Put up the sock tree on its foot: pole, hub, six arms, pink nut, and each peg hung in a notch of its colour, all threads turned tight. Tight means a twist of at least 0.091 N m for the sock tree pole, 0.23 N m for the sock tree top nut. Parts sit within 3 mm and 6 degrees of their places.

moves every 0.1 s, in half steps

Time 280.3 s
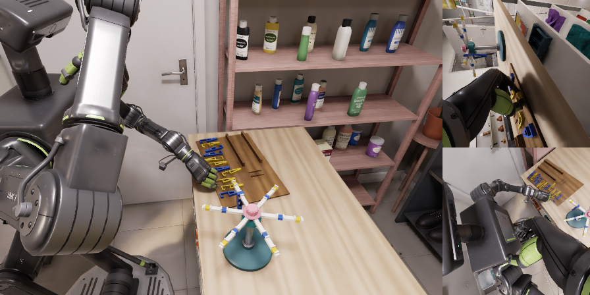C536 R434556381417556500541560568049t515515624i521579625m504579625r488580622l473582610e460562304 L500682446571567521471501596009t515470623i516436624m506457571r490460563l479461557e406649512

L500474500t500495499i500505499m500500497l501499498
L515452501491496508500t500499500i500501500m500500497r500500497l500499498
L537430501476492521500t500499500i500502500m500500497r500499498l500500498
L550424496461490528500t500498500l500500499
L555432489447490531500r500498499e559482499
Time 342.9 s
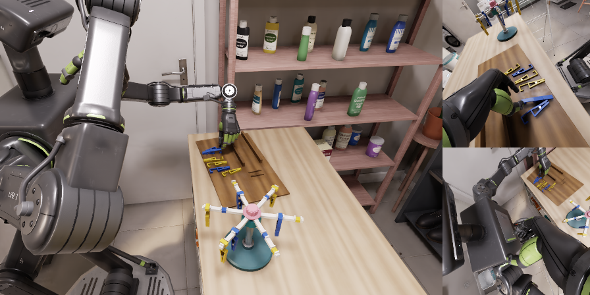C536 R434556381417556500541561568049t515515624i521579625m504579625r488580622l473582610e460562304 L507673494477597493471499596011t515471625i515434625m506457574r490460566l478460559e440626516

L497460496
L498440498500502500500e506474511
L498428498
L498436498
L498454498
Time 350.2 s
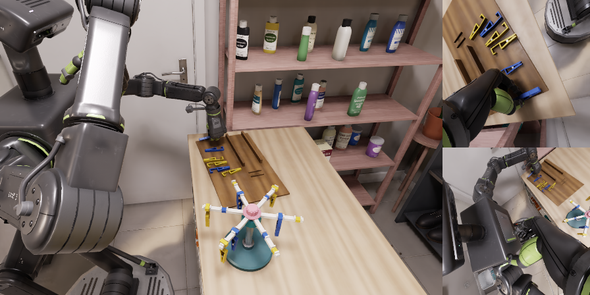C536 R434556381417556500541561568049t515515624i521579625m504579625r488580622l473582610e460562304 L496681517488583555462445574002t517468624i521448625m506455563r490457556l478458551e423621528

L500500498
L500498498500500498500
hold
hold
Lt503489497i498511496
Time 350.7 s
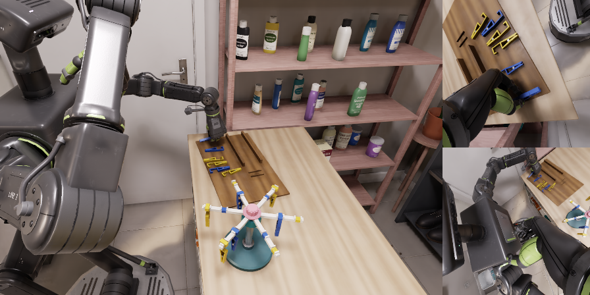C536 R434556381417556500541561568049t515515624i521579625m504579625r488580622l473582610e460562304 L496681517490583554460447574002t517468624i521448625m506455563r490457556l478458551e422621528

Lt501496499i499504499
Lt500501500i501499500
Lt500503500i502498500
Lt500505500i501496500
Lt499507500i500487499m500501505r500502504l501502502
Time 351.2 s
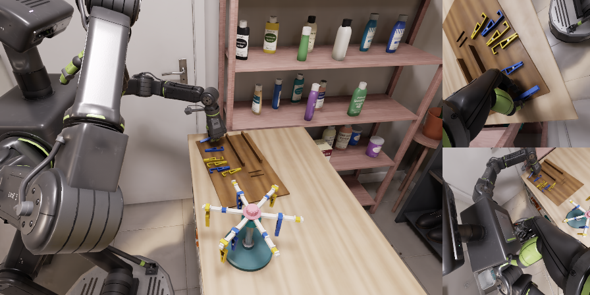C536 R434556381417556500541561568049t515515624i521579625m504579625r488580622l473582610e460562304 L496681517490583554460447574006t517471625i521445626m506455563r490457556l478458551e422621528

Lt498504500i497489500m500502507l500501503
Lt498499500i496492500m500502507r500502507l501502506
Li496495501m500500506
Lt499497500i497495501m500500505l500500503
L500498498i497495501r500500502l500500502
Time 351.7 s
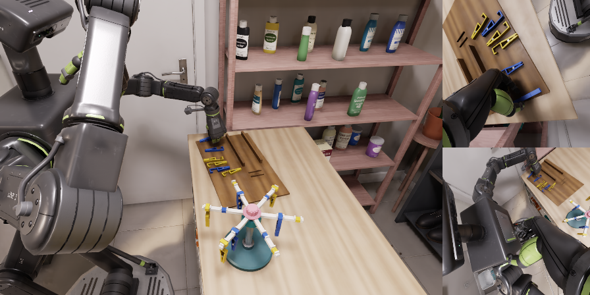C536 R434556381417556500541561568049t515515624i521579625m504579625r488580622l473582610e460562304 L496681517490583554460447574011t515473625i517437625m506456572r490459563l479461557e422621528

L501492485i497495500r500500502l500500502
L503482473t500498499i497495500r500500502
L503458473t500499500i498498500r500500502
L502436479i500501500
L500438490i500502500
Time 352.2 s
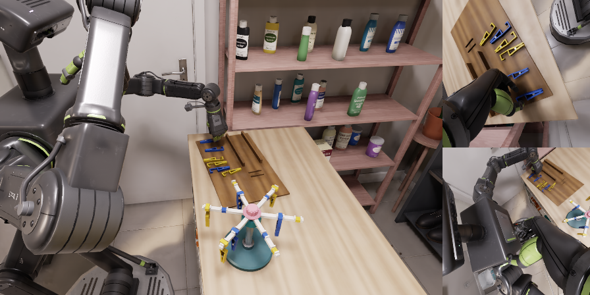C536 R434556381417556499541561568049t515515624i521579625m504579625r488580622l473582610e460562304 L497673512490583554460447574012t515471624i515433626m506457574r490460566l478461559e424620528

L497456496
L498476498
Li500501500
hold
hold
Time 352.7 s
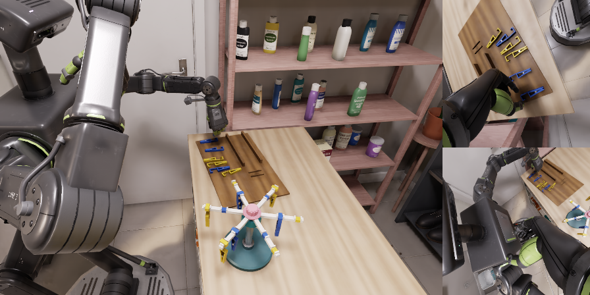C536 R434556381417556500541561568049t515515624i521579625m504579625r488580622l473582610e460562304 L497667512490583554460447574011t515472625i515434626m506457574r490460566l478461559e424618529

L503502504494500501500t500502500i500499500
L508508509486502503500
L516514509478506502500
L520516506471508506500i500499500
L520514498469508508500
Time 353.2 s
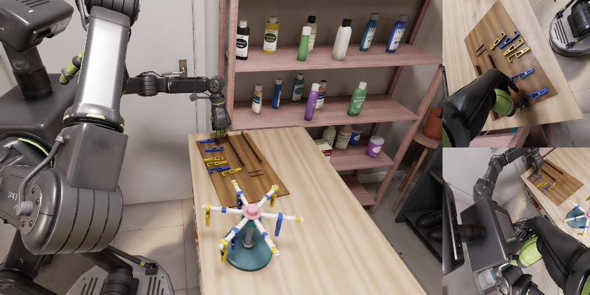C536 R434556381417556500541561568049t515515624i521579625m504579625r488580622l473582610e460562304 L501671514488592538465460585014t515473625i515433626m506457574r490460566l478461559e427620527

L520510490471506508500
L519506482471506508500
L516502479469508508500
L516500477469508508500
L515502475471506508500
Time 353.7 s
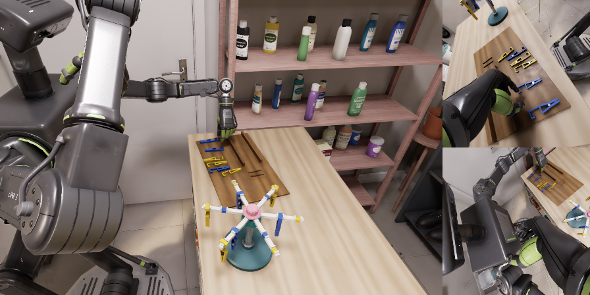C536 R434556381417556500541561568049t515515624i521579625m504579625r488580622l473582610e460562304 L506673508482598511474485595014t515473625i515433626m506457574r490460566l478461559e437624520

L515504471471506510500
L514508469473506509500
L508516478483504505500
L502520489492502502500
L497514496
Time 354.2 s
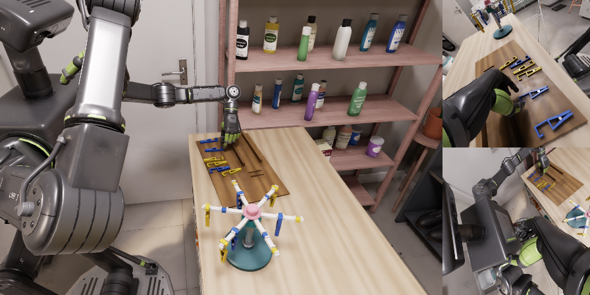C536 R434556381417556500541561568049t515515624i521579625m504579625r488580622l473582610e460562304 L509678502476597494478500598014t515473625i515433626m506457574r490460566l478461559e446625512

hold
hold
hold
L498506498
L498516498502500502500
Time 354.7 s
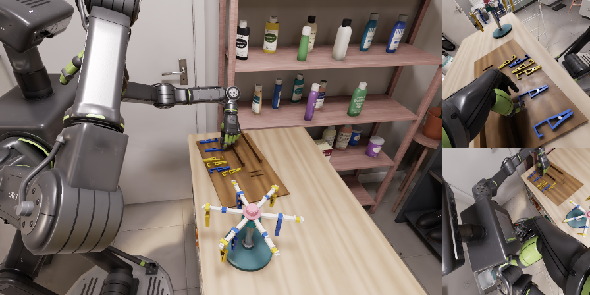C536 R434556381417556500541561568049t515515624i521579625m504579625r488580622l473582610e460562304 L509679502476597495478500598014t515473625i515433626m506457574r490460566l478461559e446626512

L498520498
L500518498
L498510498
hold
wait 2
Lt500494500i500506500
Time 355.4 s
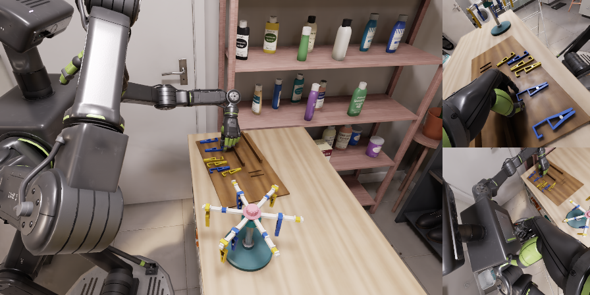C536 R434556381417556500541561568049t515515624i521579625m504579625r488580622l473582610e460562304 L509682502476597496478499598014t515473625i515433626m506457574r490460566l478461559e448626510

hold
Lt500494500i500506500
Li501505500
Lt500495498i501506498
Lt501491497i502510497m500500497r500500497l501500498
Lt501488496i502513495
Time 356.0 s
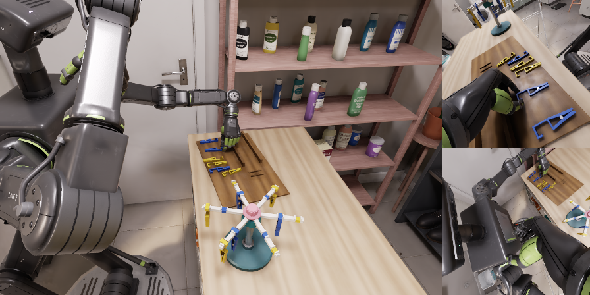C536 R434556381417556500541561568049t515515624i521579625m504579625r488580622l473582610e460562304 L509682502476597495478499598007t515469624i516438626m506456573r490460565l479461559e448627510

Lm500500497r500500497l501500497
L496490499m500500497r500500497
L497474496m500500497r500500497l500500498
L499454484501502496500t501492498i501508498m500500497r500500497l500500498e487488519
L499434462502502491500t501495499i501505499m500500497r500500497l500500498
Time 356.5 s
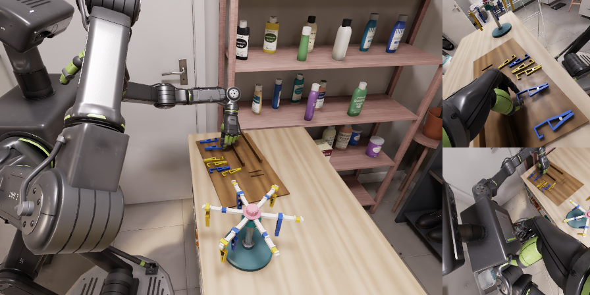C536 R434556381417556499541561568049t515515624i521579625m504579625r488580622l473582610e460562304 L509679501476597496478499598006t515469624i516438625m507456569r490460561l479461556e446625513

L494426440502504491500t501494499m500500497r500499498l500499498
L496426425502506491500
L498432415502506491500t500493498i500507498r499498499
L497438411503506493500t500494498i500506498
L496442407501506494500r500499500
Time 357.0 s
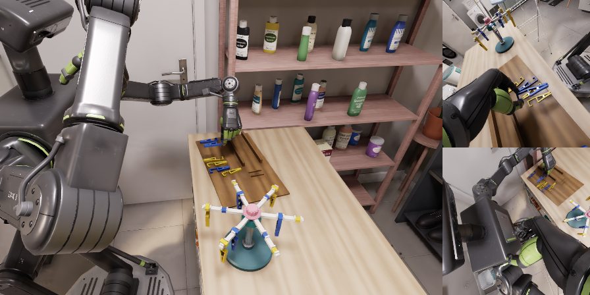C536 R434556381417556500541561568049t515515624i521579625m504579625r488580622l473582610e460562304 L509659481485599500483497599007t515469624i515438626m507456566r490458558l479459553e443625515

L496444407501506494500m500500501
L496446405500506492500t501494499i501506499r500500501
L494446405500508492500l500500501
L494448405500508490500
L494450405500508488500
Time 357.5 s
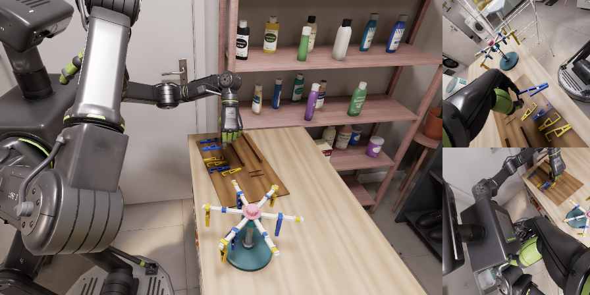C536 R434556381417556499541561568049t515515624i521579625m504579625r488580622l473582610e460562304 L508645457492600502489497599007t515469624i515437626m507456566r490458559l478459554e451625509

L493452403499508484500
L491452404498508480500
L489454404497508476500
L489454404497508472500
L489458404498508468500
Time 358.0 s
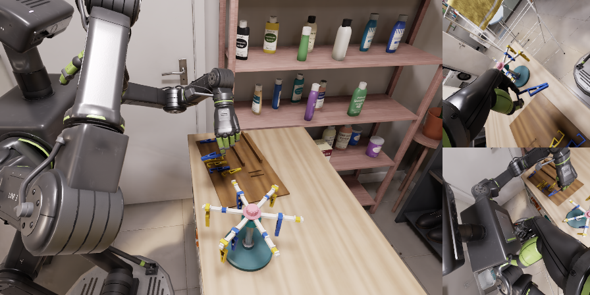C536 R434556381417556499541561568049t515515624i521579625m504579625r488580622l473582610e460562304 L507631428514599500497500600007t515469625i515437626m507456566r490458559l478459554e460624498

L488460409497508466500
L489464411497506466500t501493498i501508498
L489466414497506464500t501494498i501506498r500500499l501500499
L488470419497506464500
L488474419497506464500
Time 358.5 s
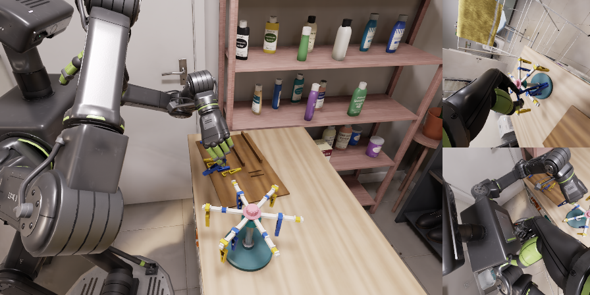C536 R434556381417556500541560568049t515515624i521579625m504579625r488580622l473582610e460562304 L505621403545589497504501600007t516469624i516438626m507456566r490458559l479459553e467622486

L488478419497506464500t500495499
L488482419497506464500r500500501l500500501
L488490417497506464500t500493498i501507498
L487500415497508464500t500494499i500506499
L489526423497506464500t500493498i500507498
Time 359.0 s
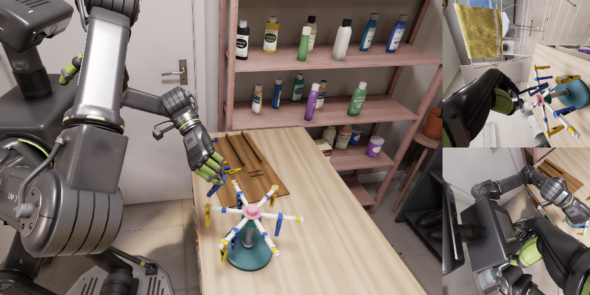C536 R434556380417556500541560568049t515515624i521579625m504579625r488580622l473582610e460562304 L504617382570571492510501600007t515469624i516438625m507456566r490458559l478460554e471623471

L492560440497506464500t501492498i501508498m500499499r500500499l500500499
L494582469496506468500t501491497i502510497m500499498r500499498l500499498
L496590499497506474500t501490497i502511497r500499497
L499578516499504482500t500491498i501509498m500500498l500499498
L500554518498502490500t500495499i500506498
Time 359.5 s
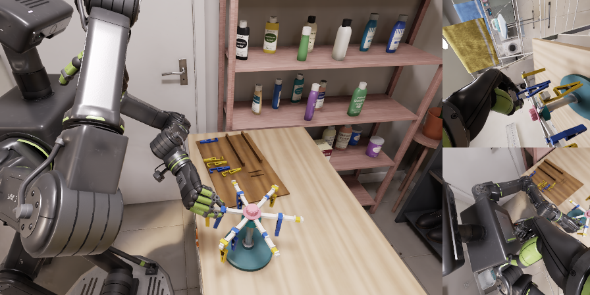C536 R434556381417556500541560568049t515515624i521579625m504579625r488580622l473582610e460562305 L503637371587547486515500599007t515468624i516438626m507455564r490457557l478459552e462638473

L500532512m500500501r500501501l501500501
L499512506l501501502
Lm500500502r500501502
hold
hold
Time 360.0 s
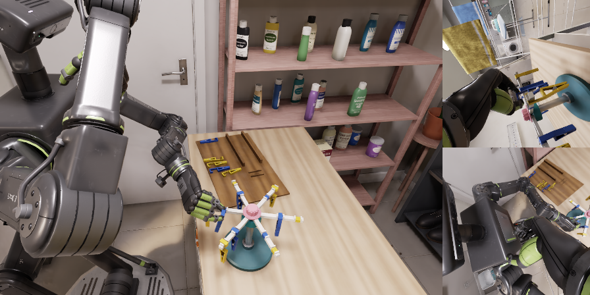C536 R434556380417556500541560568049t515515624i521579625m504579625r488580622l473582610e460562304 L503641373588545486516501599007t515469624i515438625m507455565r490458559l479459553e459640475

L498498502
hold
L499498504
L499498506
hold
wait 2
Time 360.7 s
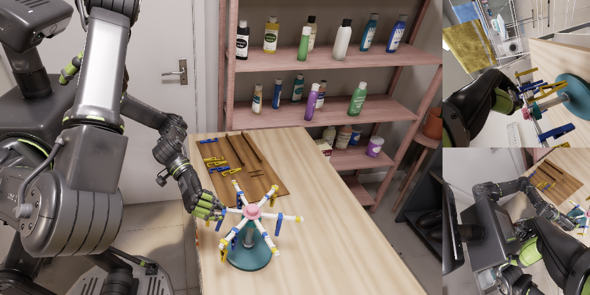C536 R434556380417556500541560568049t515515624i521579625m504579625r488580622l473582610e460562304 L503641373588545486516501599007t515469624i515438625m507455566r490458559l479459553e459640476

L498502509498498500500
L499504516496496501500
L500502522
L500498522
L501498524
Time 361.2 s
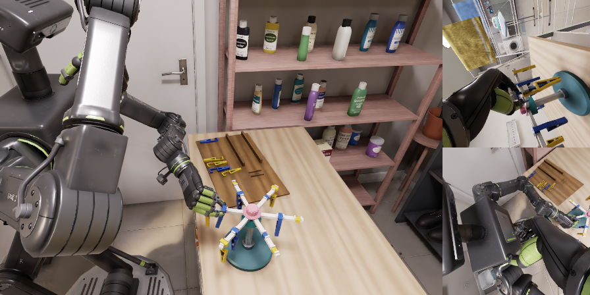C536 R434556380417556500541560568049t515515624i521579625m504579625r488580622l473582610e460562304 L504642377588546486514502599007t515469624i515438625m507455566r490458559l479459553e457641479

L502498522
L500500512
L499504504
L496510501
L496514501
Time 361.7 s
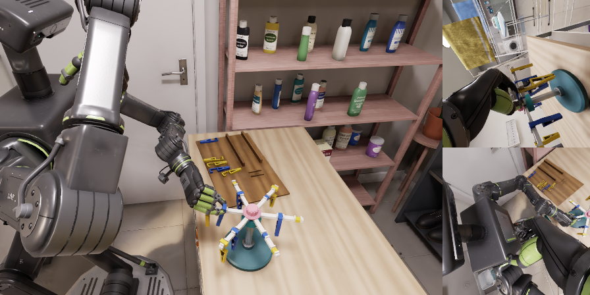C536 R434556380417556500541560568049t515515624i521579625m504579625r488580622l473582610e460562304 L504644380588546486514502599007t515469624i515438625m507455566r490458559l479459553e456641482

hold
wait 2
Lt500497499i500503499
Lt500499500i500501500
Lt500502500i500498500
Lt500504500i500496500
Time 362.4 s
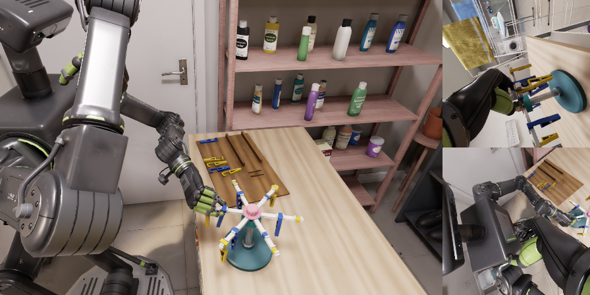C536 R434556380417556500541560568049t515515624i521579625m504579625r488580622l473582610e460562304 L504645380588546487514502599010t515470625i515436626m507455566r490458559l479459553e455642482

Lt500504500
Lm500500501r500500501l500500501
Lm500500502r500500502l500501502
Lr500500503l500501504
Lm500502505r500500503l500501504
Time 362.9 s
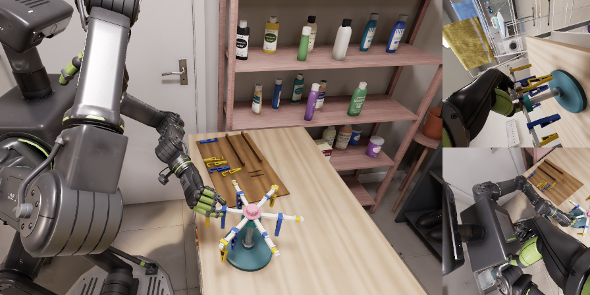C536 R434556380417556500541560568049t515515624i521579625m504579625r488580622l473582610e460562304 L504645380588546487514502599014t515474624i515433625m507456568r490459561l478460556e455642482

Lr500500503l501501504
L498490502m499501504l500500502
L497476505m499500502r500500502
L498466521500500502500m499500502l500500501
L499466549502498508500m500499502r500501501
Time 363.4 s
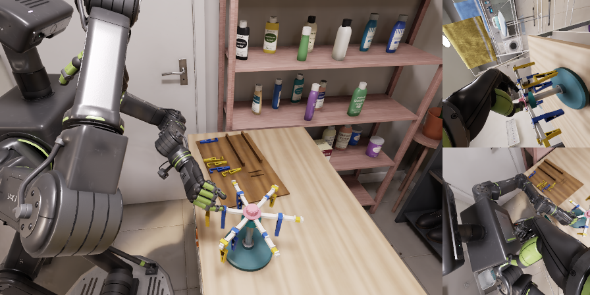C536 R434556380417556500541560568049t515515624i521579625m504579625r488580622l473582610e460562304 L504640383587547487514502599013t515474625i515433626m506458573r490459565l478461559e457640484

L498482576503496514500r500501501
L499506590505494515500
L500526594505492515500r500501501
L502534593503488514500
L501538589503484514500
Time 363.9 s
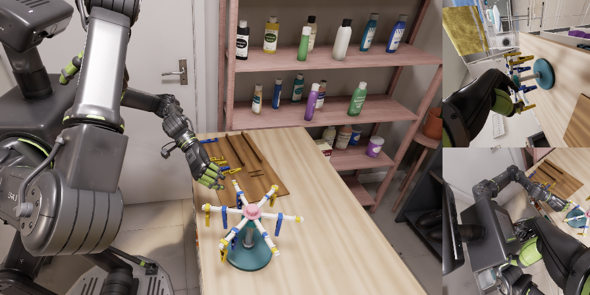C536 R434556381417556500541560568049t515515624i521579625m504579625r488580622l473582610e460562304 L505645408581559495505500600014t515474625i515433626m506457574r490460566l478461560e450633503

L503540587503482516500
L505542587501478514500
L505544587500474512500
L504546585498472513500
L504546585496472511500
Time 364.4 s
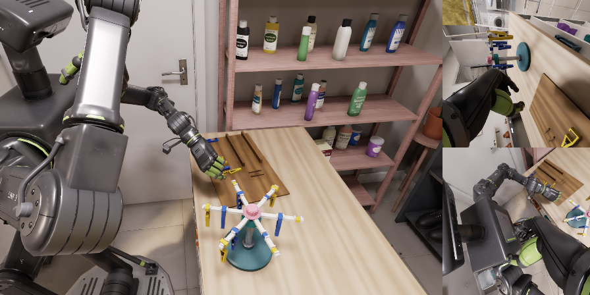C536 R434556381417556500541560568049t515515624i521579625m504579625r488580622l473582610e460562304 L506658433571569512483500598014t515474625i515433626m506457574r490460566l478461560e436631517

L504546585498470509500
L506548584497468507500
L507552578497470505500
L506552570498474502500
L504546550498482502500
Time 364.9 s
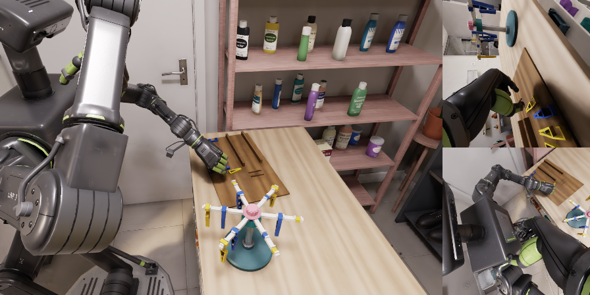C536 R434556381417556500541560568049t515515624i521579625m504579625r488580622l473582610e460562304 L508673455561574528457502590014t515474625i515433626m506457574r490460566l478461560e423630523

L501538526500490502500
L500524508
L498510500
hold
hold
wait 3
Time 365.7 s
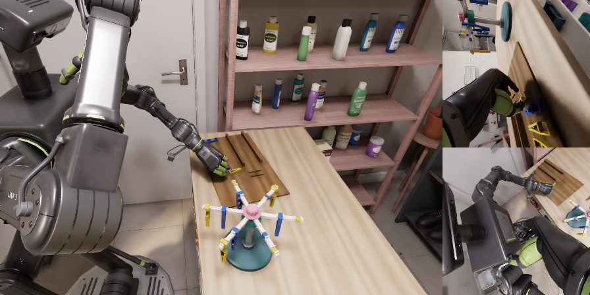C536 R434556381417556500541561568049t515515624i521579625m504579625r488580622l473582610e460562304 L508678457560574530455501589014t515474625i515433626m506457574r490460566l478461560e421632523

L499496496
hold
hold
hold
L500504498
L501512496500498500500
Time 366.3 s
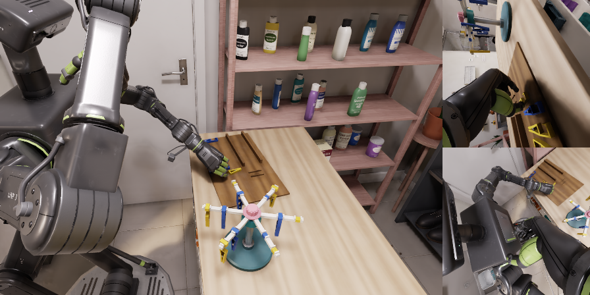C536 R434556381417556500541561568049t515515624i521579625m504579625r488580622l473582610e460562304 L508679457560574530455501589014t515474625i515433626m506457574r490460566l478461560e421633523

L501516496
L500514498
L499508496
L502502491
L501502494
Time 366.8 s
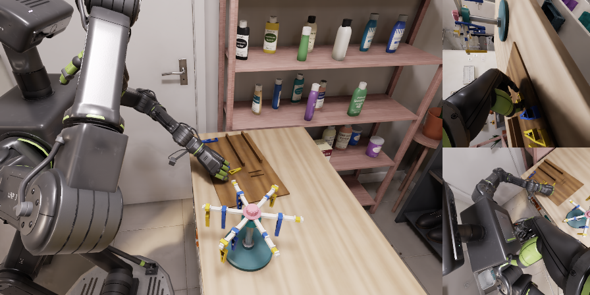C536 R434556381417556500541561568049t515515624i521579625m504579625r488580622l473582610e460562304 L509682455560574530454501589014t515474625i515433626m506457574r490460566l478461560e422635521

L500504498
hold
L498500498
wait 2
Lt500494500i500505500
L498500500
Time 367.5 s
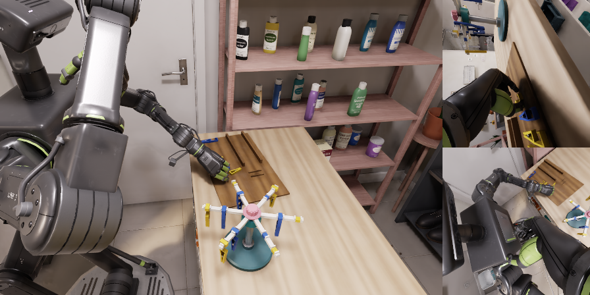C536 R434556381417556500541560568049t515515624i521579625m504579625r488580622l473582610e460562304 L509682455560574530454501589013t515473625i515434626m506457574r490460566l478461560e422636520

Li500505500
Lt501495500i501506500
Lt501498499i501504499
Lt501494498i501508498m500500499r500499499l500500499
Lt501489497i502512496m500500497r500500497l501500497
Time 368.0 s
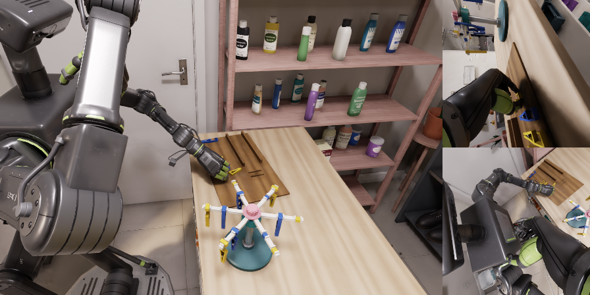C536 R434556381417556500541560568049t515515624i521579625m504579625r488580622l473582610e460562304 L509682455560574530454501589007t515469624i515437626m506456574r490460566l478461560e422636520

Lt501488497i502512496
L496492501t501488497i502513496m500500497r500500497
L496478503m500500497r500500497l501499497
L492456512495494507500t501490497i501510497m500500497r500500497
L481440528487484519500t501493498i501506498m500500497r500500497
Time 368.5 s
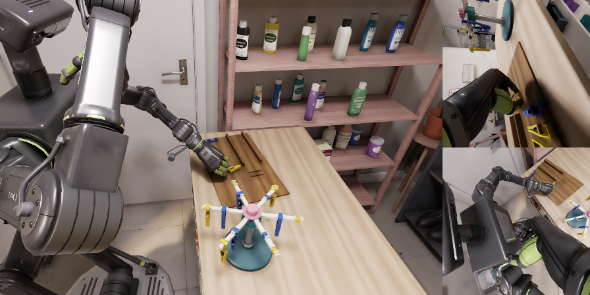C536 R434556381417556500541561568049t515515624i521579625m504579625r488580622l473582610e460562304 L508678456557576530452501588006t515468624i515438625m506456569r490460561l479460555e422633522

L474428536477474527500t501494499i501505499m500500497l500500498
L469422530468470535500t501493498m500500497r499499498l499499499
L470420514463468540500t501492498i501507498
L478426490459466541500t501491497i501509497l500499499
L486434472456464537500t501490497i501511497m500499498r500499498l500499498e526486497
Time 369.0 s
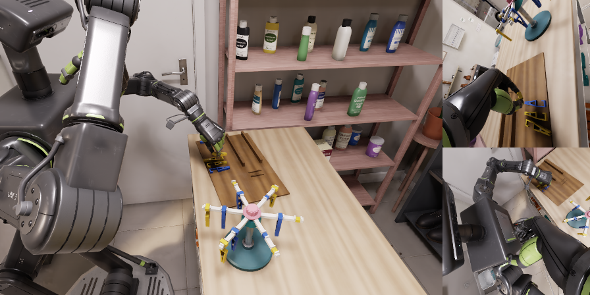C536 R433556381417556499541561568049t515515624i521579625m504579625r488580622l473582610e460562304 L500659461522597514429506570006t515468624i515437625m507456566r490459559l478459553e423620528

L494442458456464535500t501491498i501509498
L500450447458464535500t501494499i501505499r500499499
L503456440457462533500m500500501r500499501l501501501
L506462436458460526500m500501502
L507466431459456522500r500500502l501501502
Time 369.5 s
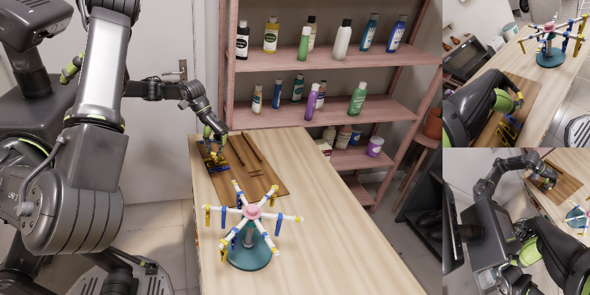C536 R434556381417556500541561568049t515515624i521579625m504579625r488580622l473582610e460562304 L499646445492597475407502538007t515468625i516437626m507455565r490458558l479459553e433624523

L509468423461452518500
L510470415462448512500i501507498m500500501
L513476408464446505500t501492498i501508498
L515482401467446496500t501491497i501509497m500500499r500500499l500499499
L516488403470452492500t501490497i501510497m500499498r500499498l500499498
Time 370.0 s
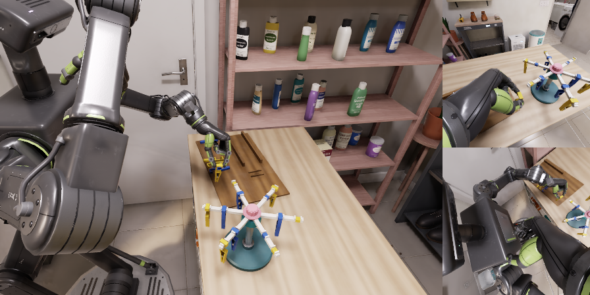C536 R434556381417556499541561568049t515515624i521579625m504579625r488580622l473582610e460562305 L504638418509579439401500486006t515468624i516438625m507456566r490458559l478459553e444637506

L517498411473460489500t501489497i501511497
L518510435480470492500t501488496i502512496m500499498r500499498
L516520466489482494500t501489497i502511497l500500499
L510518490495492497500t501492498i501507498
Lt501494499i501505499m500501501l500500501
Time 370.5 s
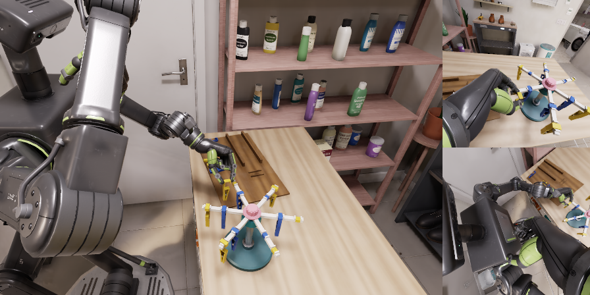C536 R434556380417556500541560568049t515515624i521579625m504579625r488580622l473582610e460562304 L509641405525570433406501467007t515468624i516438625m507455563r490457557l478459551e445648490

L498500502m500501502r500501501
Lm500501503r500501502l501501502
hold
hold
hold
L498498502
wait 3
